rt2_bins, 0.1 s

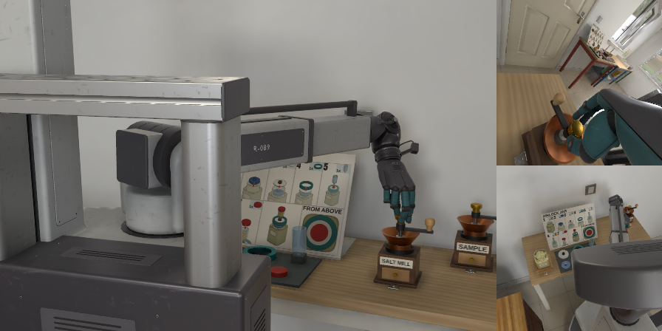R 552 -399 165, 0 0 -100, -89 -45 0, 28, tips 16 25 122, 24 69 123, 6 69 123, -8 30 72, -17 30 61. Base. Camera -942 -459 594, 94 28 -21, 29 -96 0

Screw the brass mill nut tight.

0 129 128 128 128 128 168 176 128 128 128 128 128 128 128 128 128 128 128 128 128 129 132 128 128 128
